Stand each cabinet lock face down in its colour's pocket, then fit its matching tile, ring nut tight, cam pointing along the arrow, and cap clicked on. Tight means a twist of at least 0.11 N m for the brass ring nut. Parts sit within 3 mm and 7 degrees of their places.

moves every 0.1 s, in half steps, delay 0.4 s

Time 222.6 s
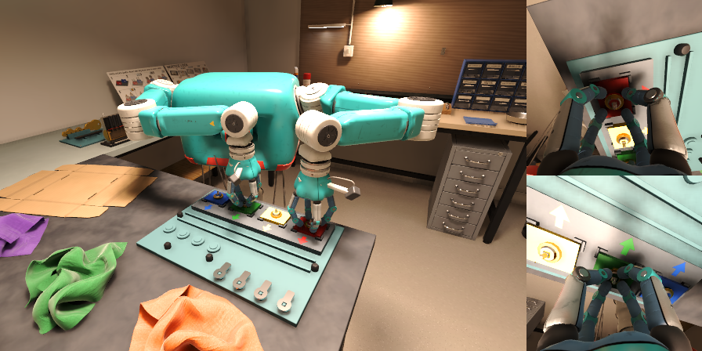C527 R487594398500600500437500578015t500487621i515500622m500515622r485500622e420545425 L527593374501600497506497400034t500523623i523500623m500476624r476500623e591544408

R502506502t500517489i472500480m500473481r528500480
R502510502
R502514502
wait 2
R502514502500510500500
R502514502500528500500
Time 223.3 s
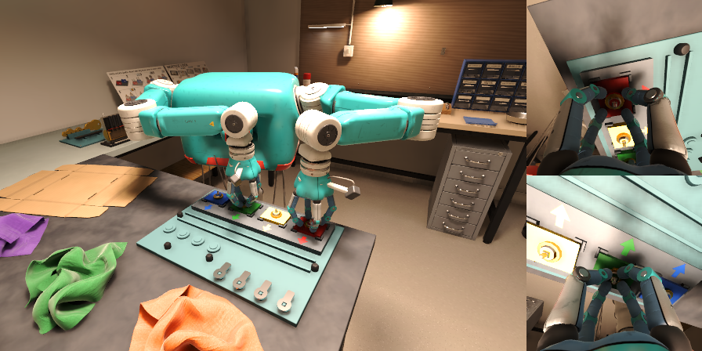C527 R487594398500600500437500577015t500487621i515500622m500515622r485500622e420546425 L527593374501600497506497400034t500523623i523500623m500476624r476500623e591544408

R502514502502550500500
R502514502502572500500
R500514502500586500500
R500514502500590500500
R500514502500590500500
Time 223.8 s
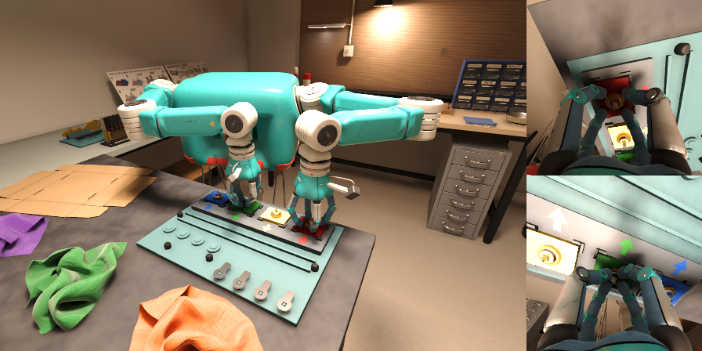C527 R487594398500600500444500583015t500487621i515500622m500515622r485500622e420546425 L527593374501600497506497400034t500523623i523500623m500476624r476500623e591544408

R500514502502590502500
R500514502502590502500
R500514502500592500500
R500514502500592500500
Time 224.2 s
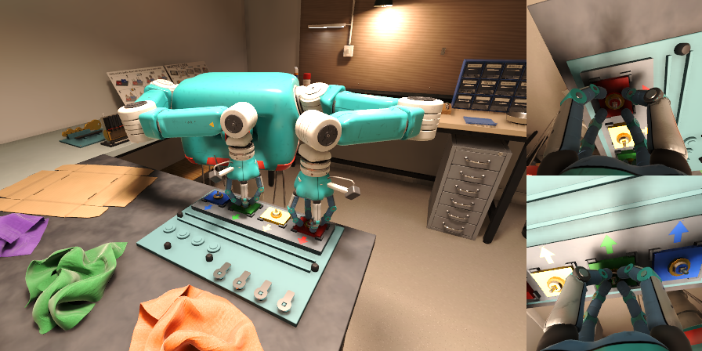C527 R487594398501600500500500600015t500487621i515500622m500515622r485500622e419547425 L527593374501600497506497400034t500523623i523500623m500476624r476500623e591544408

R500516502502590500500
R500514502502590500500
R500514502502590502500
R500514502502590502500
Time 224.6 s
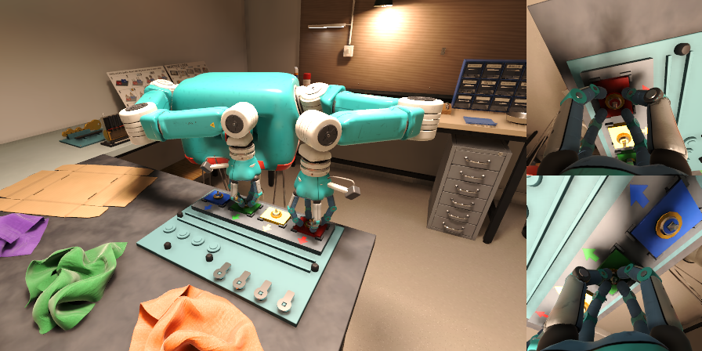C527 R487594398500600500563500578015t500487621i515500622m500515622r485500622e420548425 L527593374501600497506497400034t500523623i523500623m500476624r476500623e591544408

R500514502500588500500
R500514502500580500500
R500514502502572500500
R500514502502564500500
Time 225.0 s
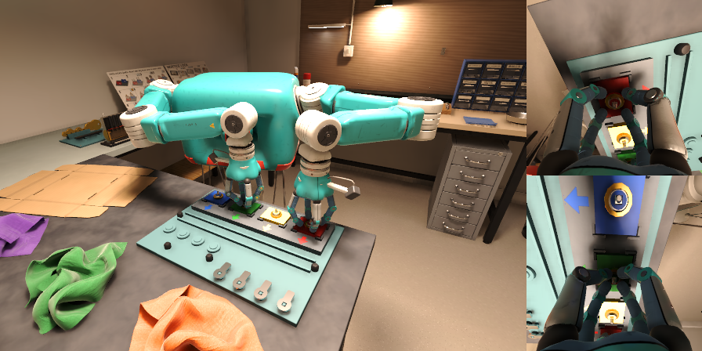C527 R487594398500600500598500522015t500487621i515500622m500515622r485500622e420550425 L527593374501600497506497400034t500523623i523500623m500476624r476500623e591544408

R500514502502558500500
R500514502502554500500
R500514502502552502500
R500514502500552502500
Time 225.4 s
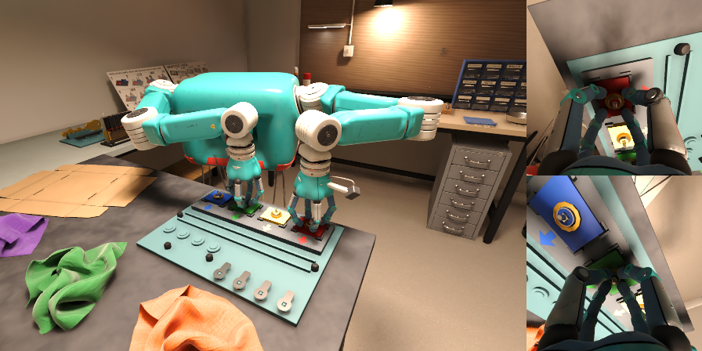C527 R487594398500600500593500463015t500487621i515500622m500515622r485500622e421552425 L527593374501600497506497400034t500523623i523500623m500476624r476500623e591544408

R499514504500552500500
R500516502502552500500
R500514502502552500500
R500514502502552500500
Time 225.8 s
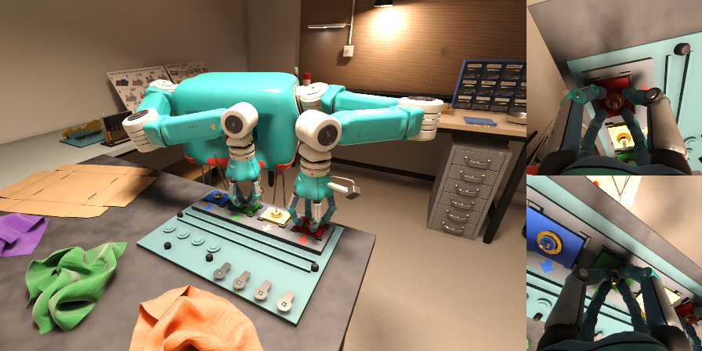C527 R487595398500600500571500429015t500487621i515500622m500515622r485500622e421553425 L527593374501600497506497400034t500523623i523500623m500476624r476500623e591544408

R500514502502554500500
R500514502500546500500
R500514502500532500500
R500514502502524500500
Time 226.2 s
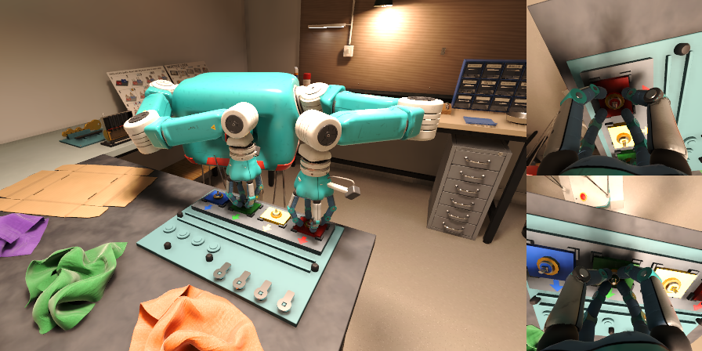C527 R487595398500600500539500408015t500487621i515500622m500515622r485500622e422554426 L527593374501600497506497400034t500523623i523500623m500476624r476500623e591544408

R500498500500494500500
hold
hold
hold
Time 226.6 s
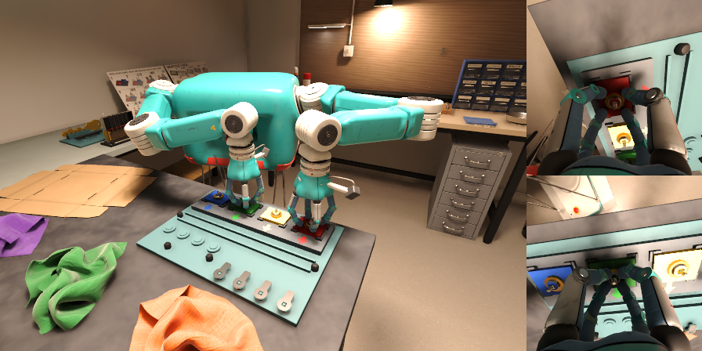C527 R487595398500600499510499401015t500487621i515500622m500515622r485500622e422556426 L527593374501600497506497400034t500523623i523500623m500476624r476500623e591544408

hold
R500498500t500516490i473500482m500474482r527500481 L500500500
R500496500t500509495i483500490m500484490r517500490e498488498 L500502500502500498500t500496500i495500500m500505500r505500500
Rt500498500i498500498m500499498r502500498e494482497 Lt500495500i494500500m500506500
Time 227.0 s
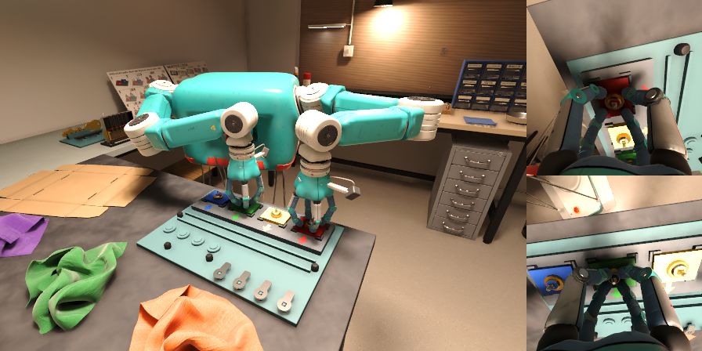C527 R487594398500600499513499401014t500487621i515500622m500514622r485500622e422556426 L527593374501600497506497400034t500523623i523500623m500476624r476500623e591544408

R500492500t500495502i503500501m500504501r497500501 Lm500506500r505500500
R502480502t500495502i504500501r496500501 Lt500495500i494500499m500506499r506500499
R502470502t500496502e498470498 Lt500495500i499500500m500506500r506500500
R495456503500496500500i502500501r498500501e491452496 Lt500499500i497500499m500503499r502500499
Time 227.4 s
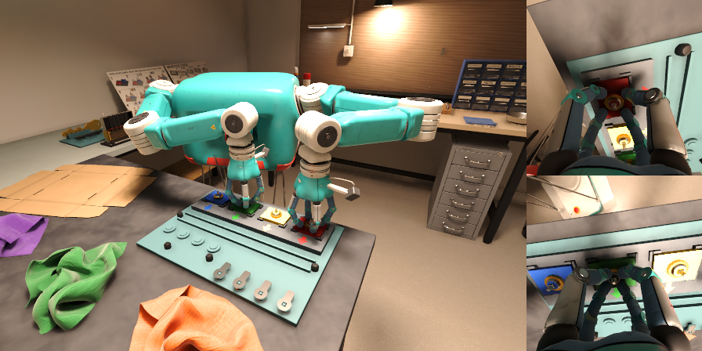C527 R487594398500600500513500401015t500487621i515500622m500514622r485500622e421555426 L527594374502600498505498400030t500522623i522500624m500478624r478500623e590545408

R487444506500490500500e482452497 Lt500495497i490500495m500510495r509500496
R468446508500478500500e466458495
R447452512500464500500e440452496 L502500500i491500496
R424456516500450500500e416452500
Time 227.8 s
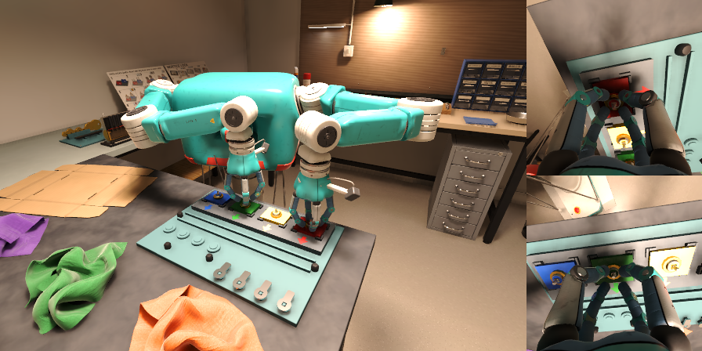C527 R487590398500600499513499401023t500482623i518500623m500518623r482500623e421550425 L527593374502600498506498400022t500517624i519500624m500482624r482500624e590545408

R409458519500440500500e405458506 Lt500498499i492500497m500508497r507500497
R402460522502436502500e404462514 L500500500t500497499i491500496m500509496r509500496e500500500
R402462522502434502500e406462522 L500498500500496500500i490500495m500511495r510500495e500500500
R402474520502434502500e405472528 L500498500500476500500t500496498i488500494m500512494r511500494
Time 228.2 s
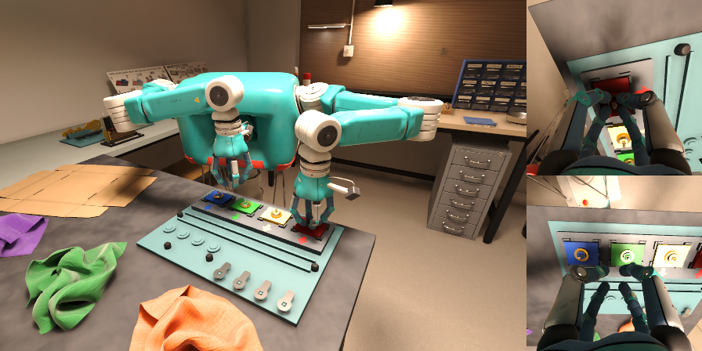C527 R478579400501600499533499406023t500481623i519500623m500518623r481500624e413540424 L527593374502600498505498400015t500514621i515500622m500485622r485500622e590544408

R402490522502434500500e406496531 L502498502500460500500t500495497i487500493m500513493r513500493
R402496522502434500500e410512533 L500498502500470500500t500494497i486500493m500514493r514500493
R402498522500436502500e413510540 Lt500493496i485500492m500515492r515500492
R402496520500434502500e417492549 Lt500492496i483500491m500517491r516500491
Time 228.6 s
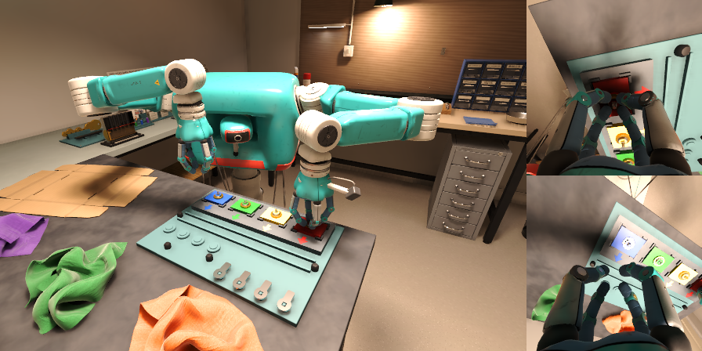C527 R456571404500600500574500433023t500481623i519500623m500518623r481500624e392530427 L527593374501600498509498400015t500513621i515500622m500485622r485500622e590544408

R404496520500436502500e422490554 Lt500491495i482500490m500518490r518500490
R415498520500442502500e431502552 L502498502498500500500i481500489m500519489r519500489
R428498516502452500500 Lt500490494i480500488m500520488r520500488
R449496510502464500500
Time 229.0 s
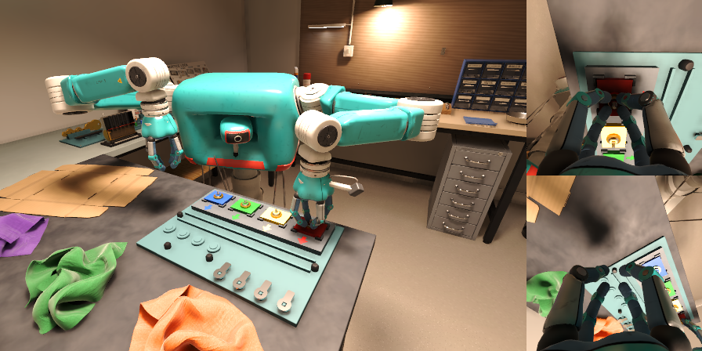C527 R434571408500600500597500476023t500481623i519500623m500518623r481500624e371531435 L527593374502600499526498403015t500513621i515500622m500485622r485500622e590544408

R466498508500476502500 L500498500
R481498504500486502500
R491498502500494500500
R498498502500498500500
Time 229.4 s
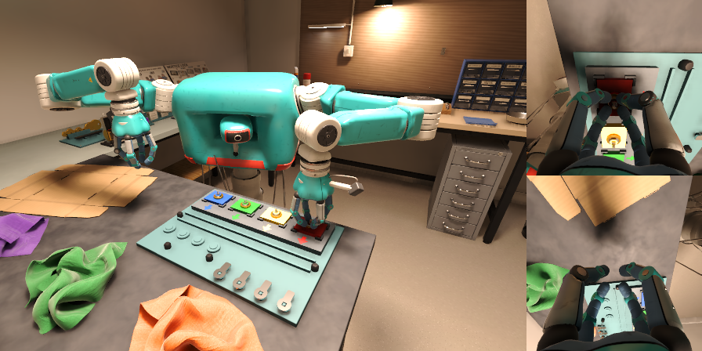C527 R416570411500600500599500516023t500481623i519500623m500518623r481500624e356530446 L527593374502600498526497404014t500513621i515500622m500485622r485500622e590544408

hold
hold
hold
hold
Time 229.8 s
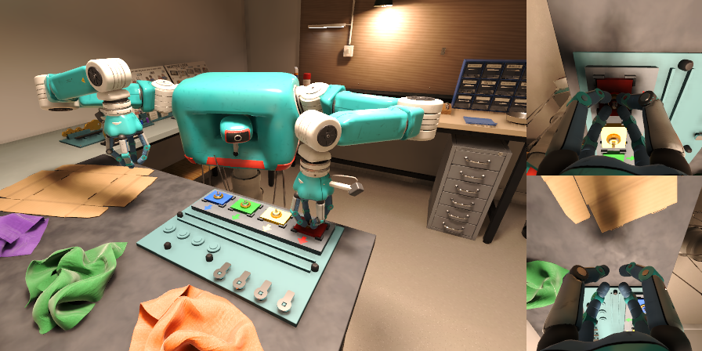C527 R413571412500600500597500525023t500481623i519500623m500518623r481500624e352531449 L527593374502600498526498403014t500513621i515500622m500485622r485500622e590544408

L502500500t500485491i474500483m500526482r526500483
L502506500t500484490i473500481m500528481r527500481
L500512500i472500481r528500481
L500514500m500528480
hold
L502516500
L502516500502510500500
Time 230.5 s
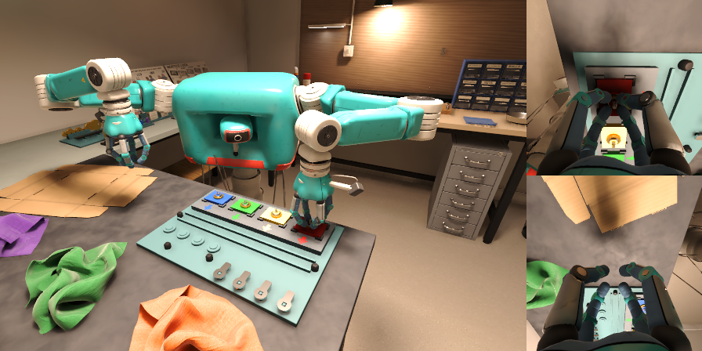C527 R413570412499600500597500525023t500481623i519500623m500518623r481500624e352531449 L527593374502600498526497403014t500513621i515500622m500485622r485500622e590544408

L502516500502528500500
L500516500500548498500
L500516500500562498500
L502516500500570500500
L502516500500574500500
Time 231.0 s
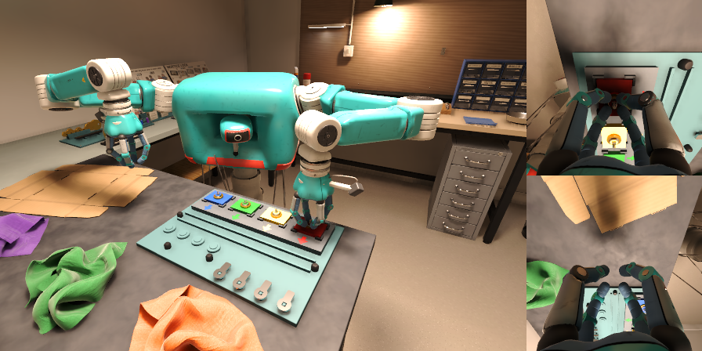C527 R413570412500600500597500525023t500481623i519500623m500518623r481500624e352531449 L527593374501600498523498403014t500513621i515500622m500485622r485500622e590544408

L500514500500574500500
L500514500502574500500
L500516500502576500500
L500516502500580500500
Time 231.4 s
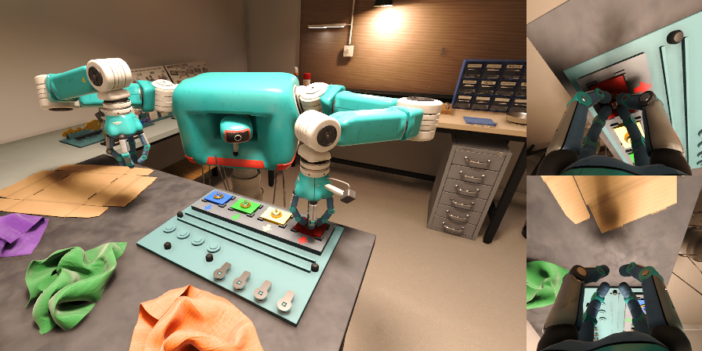C527 R413570412499600500597500525023t500481623i519500623m500518623r481500624e352531449 L527593374502600498481498402014t500513621i515500622m500485622r485500622e590545408

L500516502500580500500
L502514502502574500500
L502514502502564500500
L502516502500556500500
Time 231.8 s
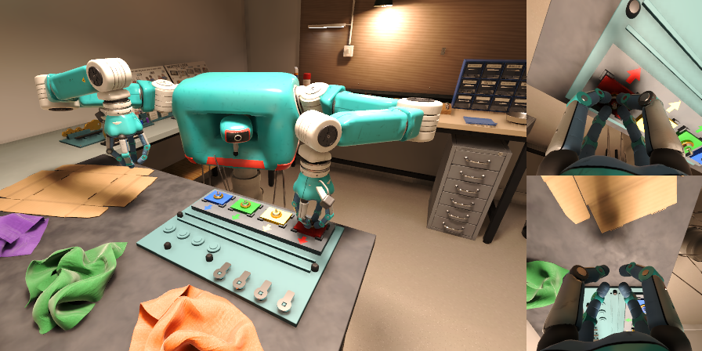C527 R413570412499600500597500525023t500481623i519500623m500518623r481500624e352531449 L528593374502600498432500427014t500513621i515500622m500485622r485500622e590545408

L502516502500554500500
L502516502502552500500
L502516502502552498500
L502516502502552498500
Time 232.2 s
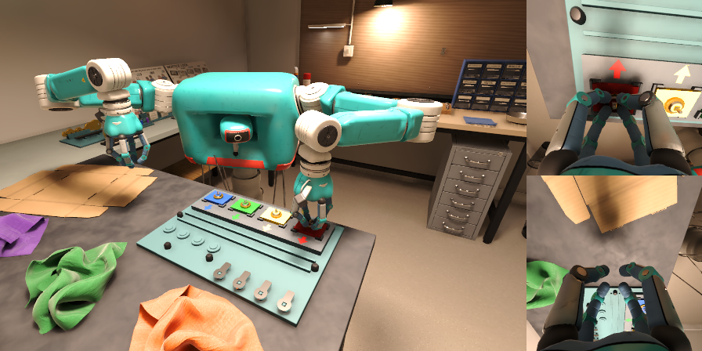C527 R413570412500600500597500525023t500481623i519500623m500518623r481500624e352531449 L527593374502600498404501472014t500513621i515500622m500485622r485500622e590545408

L502516502502552500500
L502516502502552500500
L502516502500552500500
L502516502500552500500
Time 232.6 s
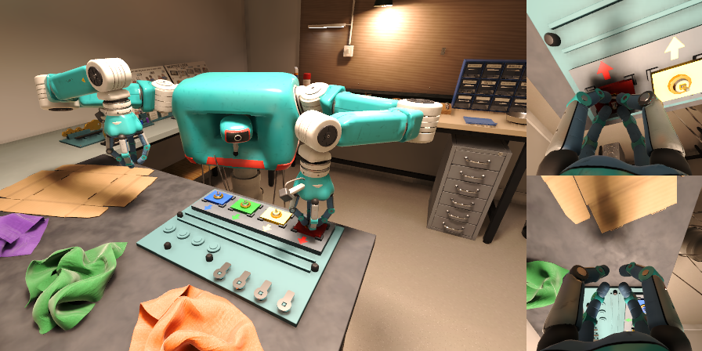C527 R413570412499600500597500525023t500481623i519500623m500518623r481500624e352531449 L527593374502600498401502510014t500513621i515500622m500485622r485500622e590546408

L502516502502554500500
L502516502502554498500
L502516502502546498500
L502516502502532500500
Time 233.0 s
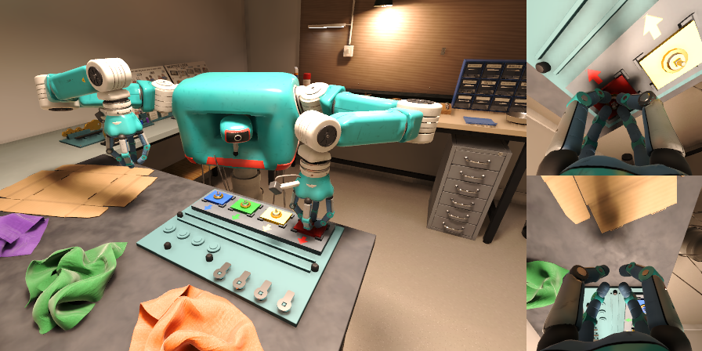C527 R413570412500600500597500525023t500481623i519500623m500518623r481500624e352531449 L527593374502600497412503547014t500513621i515500622m500485622r485500622e590546408

L502516502502524500500
L500498500500496500500
hold
hold
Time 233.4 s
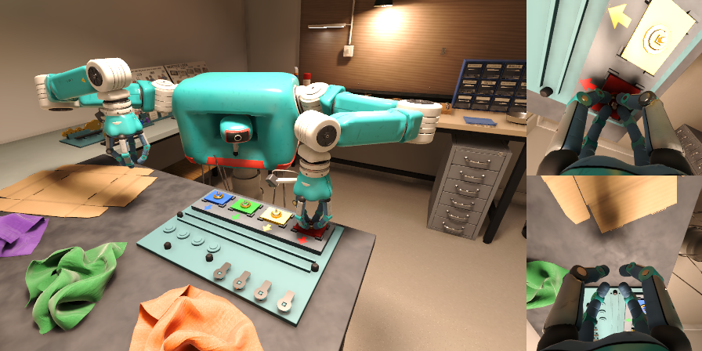C527 R413570412500600500597500525023t500481623i519500623m500518623r481500624e352531449 L527593374502600497434503575014t500513621i515500622m500485622r485500622e590546408

hold
hold
Li473500481m500527481r527500481
L500496500t500491494i482500489m500518489r518500489
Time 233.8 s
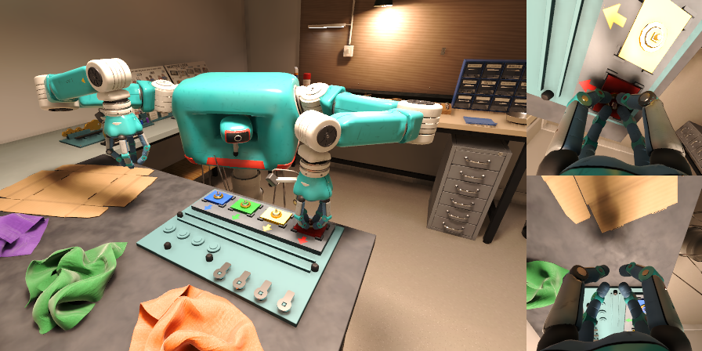C527 R413571412499600500597500525023t500481623i519500623m500518623r481500624e352531449 L527593374502600498435503576014t500513621i514500622m500486622r485500622e590546408

Lt500501500i497500498m500503498r504500498
L500492500t500507502i506500501m500494501r495500501
L500482500t500509502i508500501m500492501r494500501
L500472502500498500500r493500501
L500472500500494500500t500503501i504500501m500496501r496500501
L497476493500486500500r499500500
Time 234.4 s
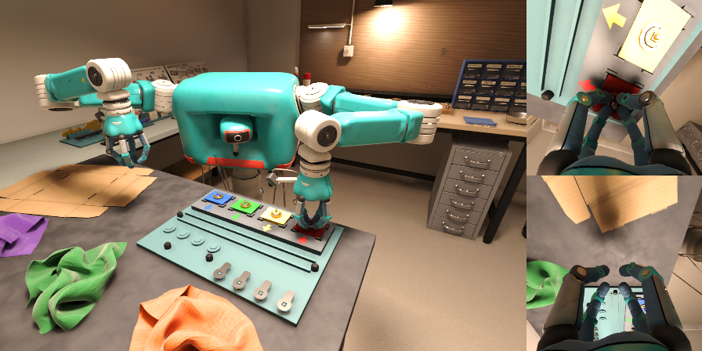C527 R413570412499600500597500525023t500481623i519500623m500518623r481500624e352531449 L527593374502600498435503576014t500514621i515500622m500486622r484500622e590546408

L492486480500466500500
L486494467500444500500
L481498453500422500500
L475498442500406500500
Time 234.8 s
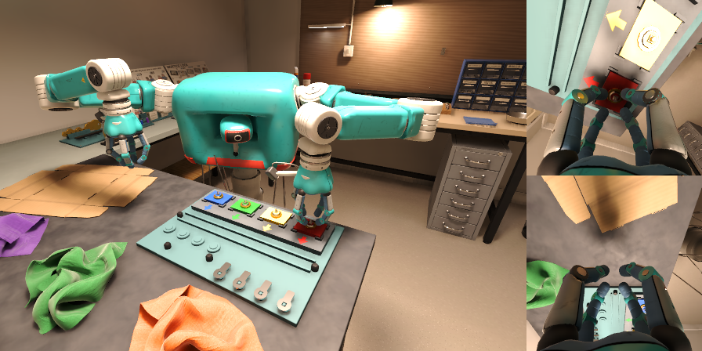C527 R413570412499600500597500525023t500481623i519500623m500518623r481500624e352531449 L527589373502600498434503575030t500522623i521500623m500479623r479500623e590544407

L473498438500398500500
L473498438500396500500
L473498438500396500500
L473496438500396500500
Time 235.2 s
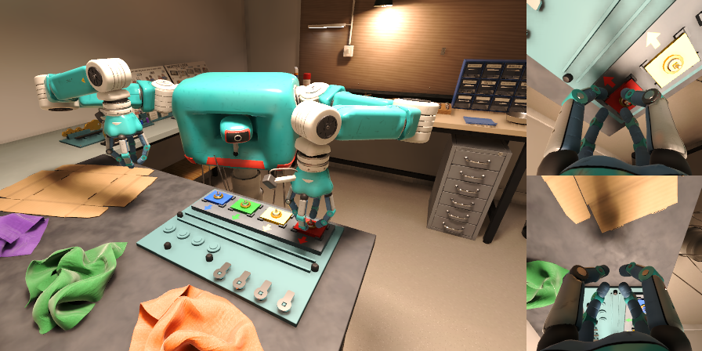C527 R413570412499600500597500525023t500481623i519500623m500518623r481500624e352531449 L524587366502600498410503543029t500522623i522500623m500478623r479500623e584544404

L473498438498394500500
L473498438498394500500
L473498438500396500500
L475500440500398500500
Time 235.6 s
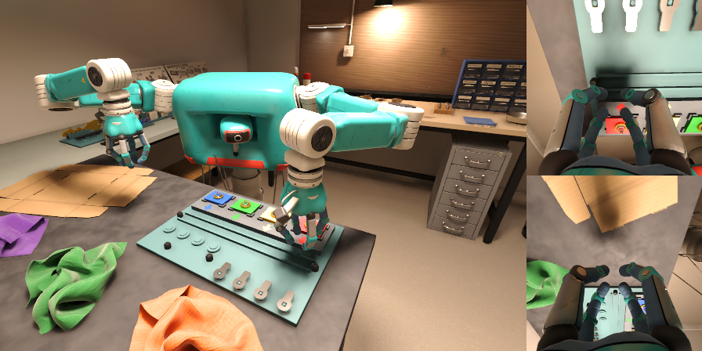C527 R413570412499600500597501525023t500481623i519500623m500518623r481500624e352531449 L519587352502600499406501467029t500521623i522500623m500478623r479500623e572545398

L478506447498408500500
L482514456498424500500
L486524467498444500500
L492532478500462500500
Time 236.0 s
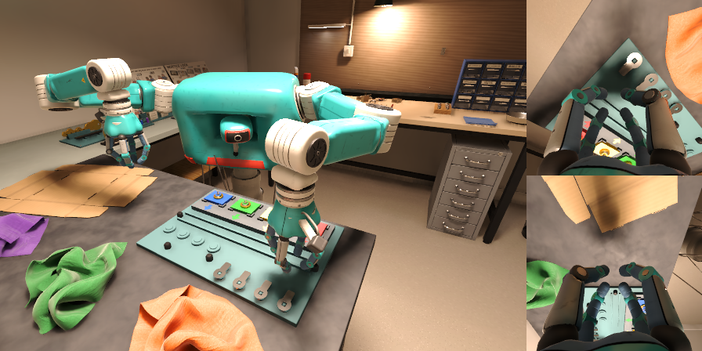C527 R413570412499600500597501525023t500481623i519500623m500518623r481500624e352531449 L513587337502600499458500409029t500521623i522500623m500478623r479500623e557545393

L496526487500478500500
L499514494498490500500
L500504498
hold
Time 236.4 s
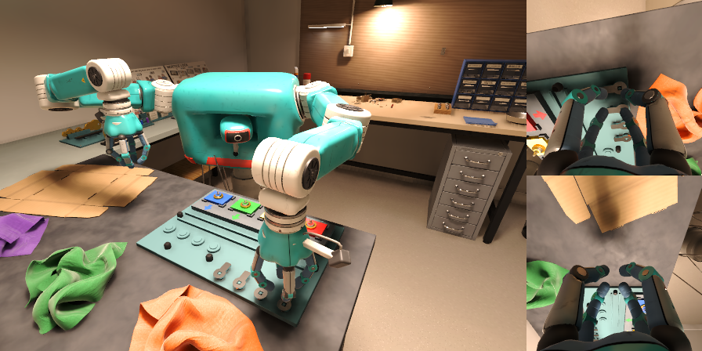C527 R413571412499600500597501525023t500481623i519500623m500518623r481500624e352531449 L509590327502600498515498401029t500521623i522500623m500479623r479500623e542544392

hold
hold
hold
L504498501
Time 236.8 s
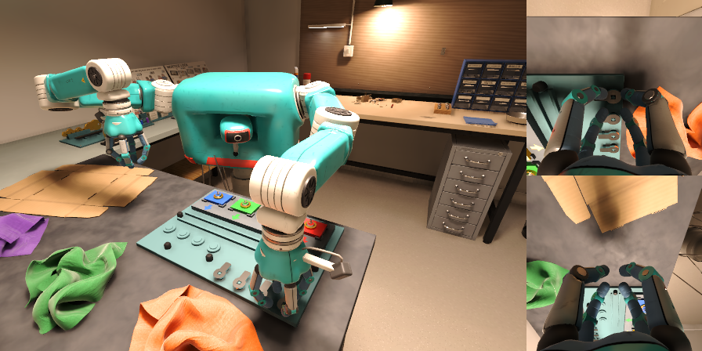C527 R413570412499600500597500525023t500481623i519500623m500518623r481500624e352531449 L509594325502600498525497403029t500521623i522500623m500479623r479500623e538546392

L508500500
L506504499
L504506501
L502508502
L500508502
L500506500
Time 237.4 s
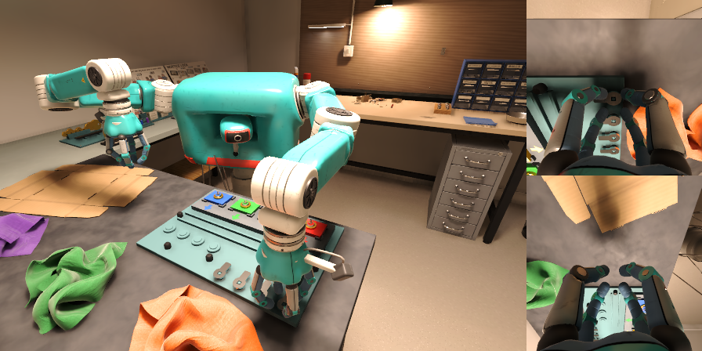C527 R413571412499600500597500525023t500481623i519500623m500518623r481500624e352531449 L510594325502600498525497403029t500521623i522500623m500479623r479500623e538546392

hold
L500498502
Lt500495500i495500500m500505500r504500500
Lr505500500
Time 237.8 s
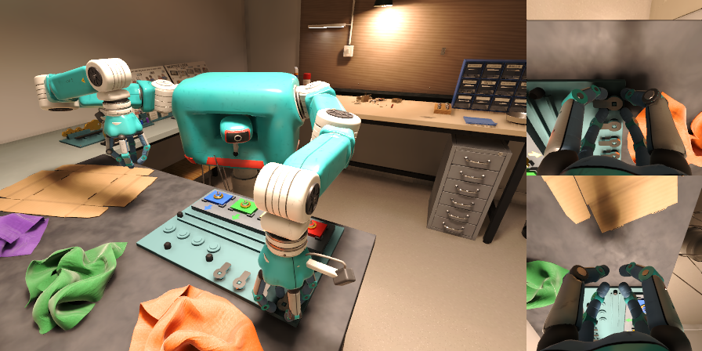C527 R413571412499600500597500525023t500481623i519500623m500518623r481500624e352531449 L510597325502600498525497403029t500521623i522500623m500479623r479500623e538547392

Lt500494500i495500500m500506500r505500500
Lt500494500i494500500m500506500r505500500
Lt500499499i498500499m500502499r501500499
Lt500495497i493500496m500508496r507500496
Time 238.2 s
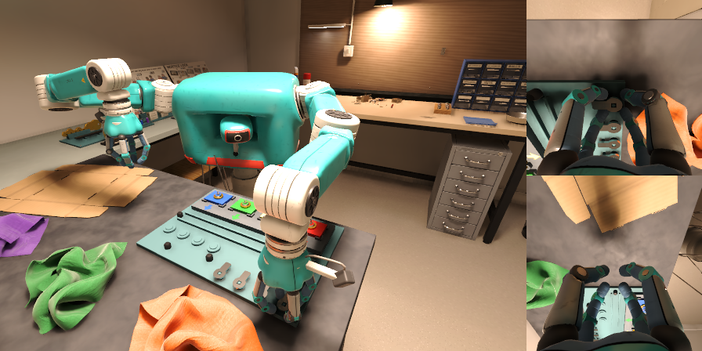C527 R413571412499600500597500525023t500481623i519500623m500518623r481500624e352531449 L510597324502600498525497403026t500519623i520500623m500480624r480500623e538548392

Lt500492495i488500493m500514493r512500494
L502498502500498498500t500489494i484500492m500517491r515500492
Li485500493m500516492
L500498500500500500500r514500493
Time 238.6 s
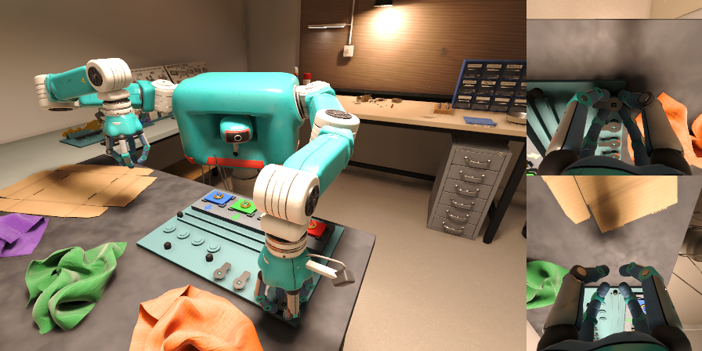C527 R413571412499600500597500525023t500481623i519500623m500518623r481500624e352531449 L510597325502600498525497403021t500517624i518500624m500482624r482500624e538547392

hold
hold
L500484502
L500468502500502500500
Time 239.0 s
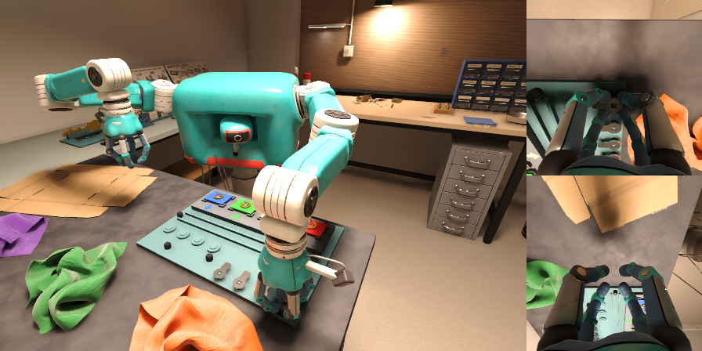C527 R413571412499600500597500525023t500481623i519500623m500518623r481500624e352531449 L510597325503600498526497403019t500515622i516500623m500483623r484500622e537548392

L501450506500506500500
L504444511500514500500
L508462520500534500500
L512484531500556500500
